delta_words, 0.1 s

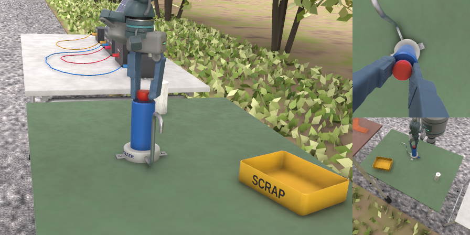R -73 294 1103, 0 100 0, -94 0 34, 31. Camera 1250, 2 30 95, 100 -6 0

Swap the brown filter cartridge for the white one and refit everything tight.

R left 1 up 3 near 8 ccw 30 tipleft 1 close 10
